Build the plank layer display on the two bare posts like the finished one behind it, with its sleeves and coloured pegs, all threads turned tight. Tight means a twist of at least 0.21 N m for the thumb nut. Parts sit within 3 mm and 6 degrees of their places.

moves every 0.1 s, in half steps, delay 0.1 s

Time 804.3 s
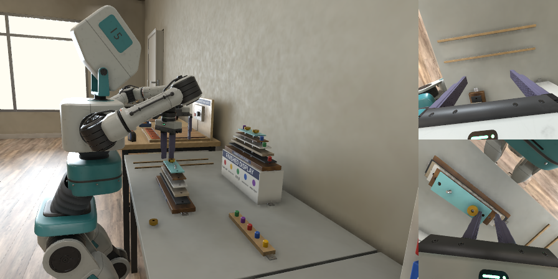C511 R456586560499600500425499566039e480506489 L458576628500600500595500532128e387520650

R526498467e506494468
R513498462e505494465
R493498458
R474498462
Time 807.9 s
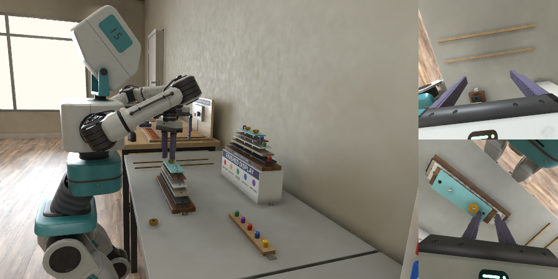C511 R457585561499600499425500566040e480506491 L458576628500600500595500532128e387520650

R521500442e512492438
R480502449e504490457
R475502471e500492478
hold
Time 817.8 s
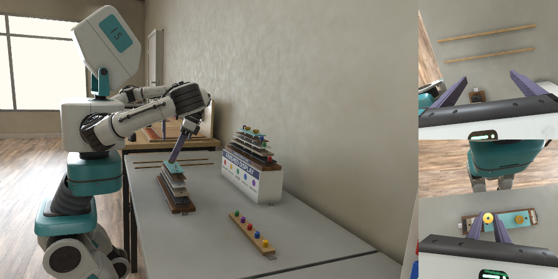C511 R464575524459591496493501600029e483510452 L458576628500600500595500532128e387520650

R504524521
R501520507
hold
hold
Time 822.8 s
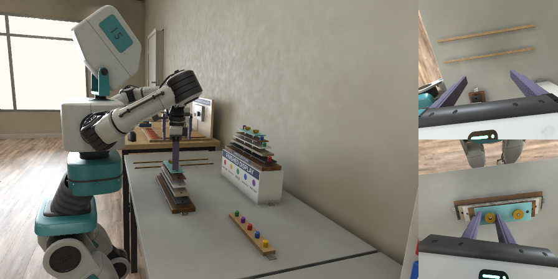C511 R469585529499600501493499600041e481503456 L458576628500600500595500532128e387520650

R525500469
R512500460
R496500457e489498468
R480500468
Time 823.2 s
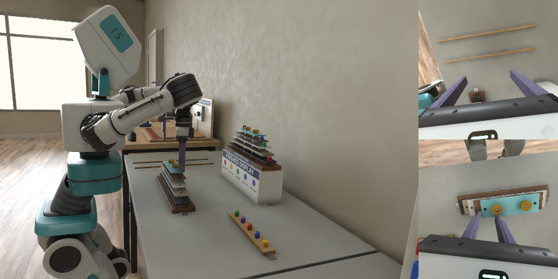C511 R474585524500600501494499600040e480505450 L458576628500600500595500532128e387520650

R470500479
R460500488
R458500498
R461500506
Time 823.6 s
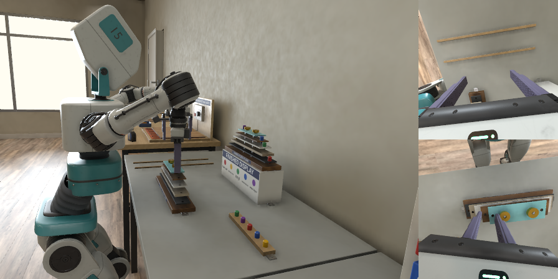C511 R469585519501600500494500600040e478504446 L458576627500600500595500532128e387520650

R464500514
R474500528
R489500539
R505500541
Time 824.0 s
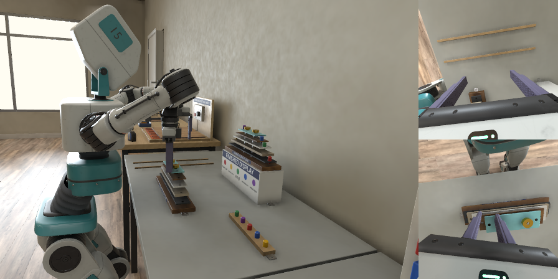C511 R462586521500600500494500600039e479502450 L458576627500600500595500532128e387520650

R518500535
R533500524e502500516
R545500511
R546498499
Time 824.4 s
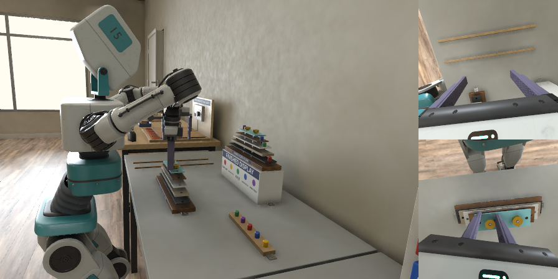C511 R464586528499600500493500600041e480502457 L458576628500600500595500532128e387520650

R541498495
R533500483
R524500471
R513502458
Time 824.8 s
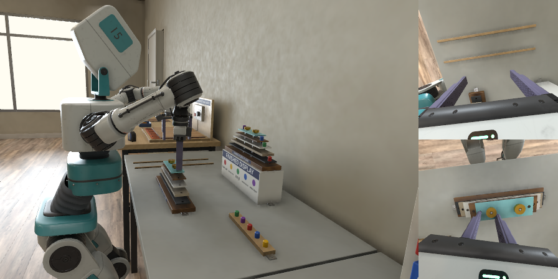C511 R472585529500600501493499600042e481504454 L458576628500600500595500532128e387520650

R496500455
R481500467
R470500479e490492487
R459500490
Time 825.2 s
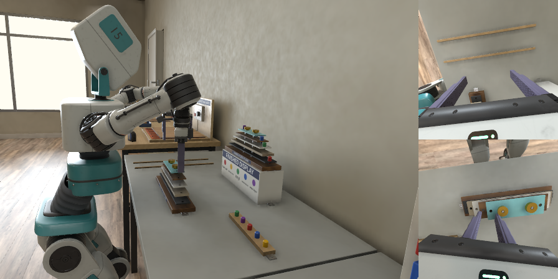C511 R473585521501600501494499600039e479505446 L458576627500600500595500532128e387520650

R456500497
R455500499
R454500507
R466498542
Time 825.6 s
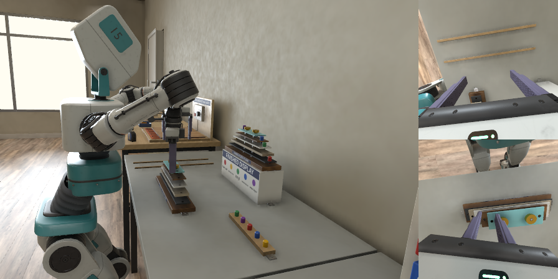C511 R464586519500600500494500600040e478503446 L458576627500600500595500532128e387520650

R488500573e508482583
R525504555e508496555
R551504523
R540502501
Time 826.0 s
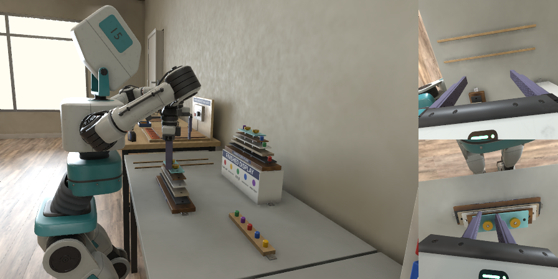C511 R462586530500600499493501600040e479500459 L458576628500600500595500532128e387520650

hold
hold
R500500500498500499460
hold
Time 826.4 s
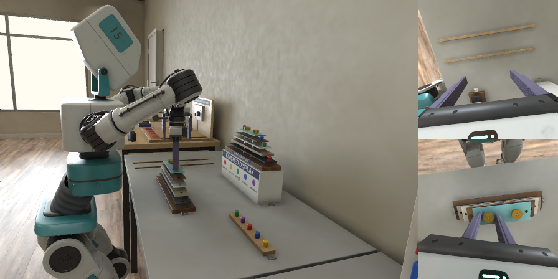C511 R467586530500600500493500600040e480502458 L458576628500600500595500532128e387520650

R500500500500500500500
hold
hold
hold
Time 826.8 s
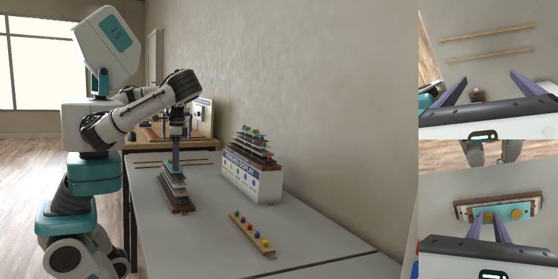C511 R467586530500600500493500600029e480502458 L458576628500600500595500532128e387520650

R500500500500508500500
R500500500500542500500
R500500500500578500500e486478503
R500500500500596500500
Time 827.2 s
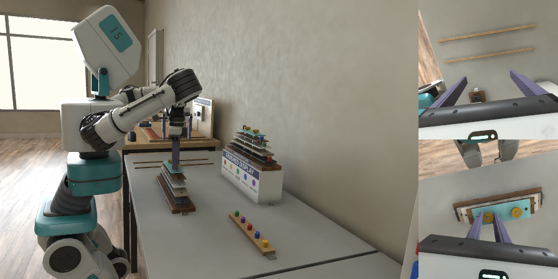C511 R467586530500600500507500600029e480501458 L458576628500600500595500532128e387520650

R500500500500598500500
R500500500500598500500e480470507
R500500500500592500500
R500500500500558500500
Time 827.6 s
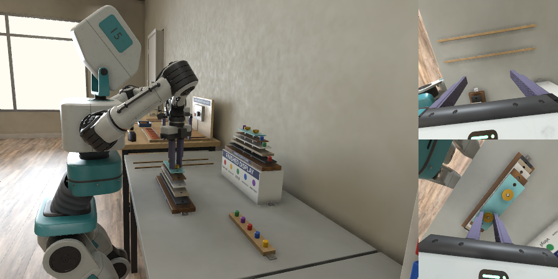C511 R467586530500600500572500569028e476495459 L458576628500600500595500532128e387520650

R500500500500522500500
hold
hold
R500500500500536500500
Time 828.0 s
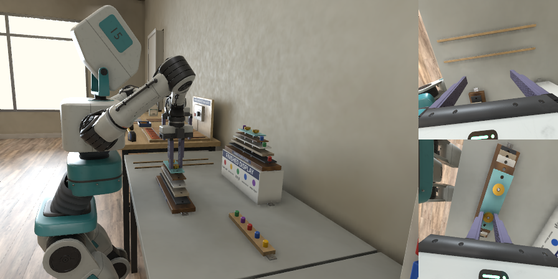C511 R467586530500600500587500549028e475493460 L458576628500600500595500532128e387520650

R500500500498570499500e481476510
R500500500498580499500
R500500500500576500500
R501500498500548500500
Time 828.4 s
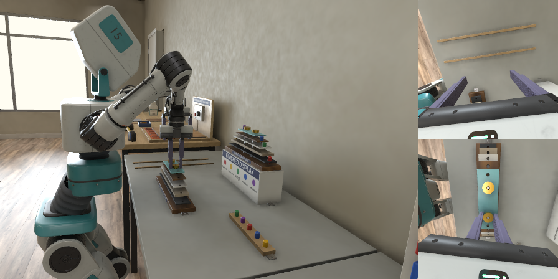C511 R467586530500600500599500511029e472490461 L458576628500600500595500532128e387520650

R501500498500518500500
hold
hold
R500500500500502500511
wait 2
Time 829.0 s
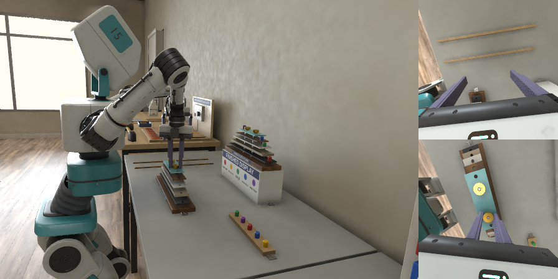C511 R467586530500600500599500490029e470488462 L458576628500600500595500532128e387520650

hold
hold
hold
R503486499
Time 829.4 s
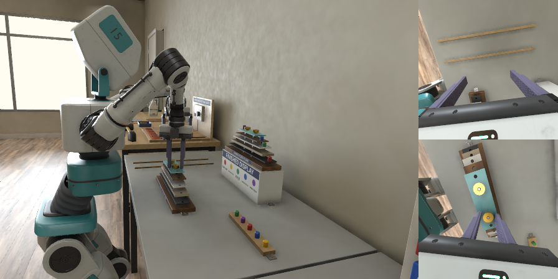C511 R467586530500600500599500489040e470488462 L458576628500600500595500532128e387520650

R503460497e486486488
R515454489500496500500
R535474473500492500500
R556500456500488500500
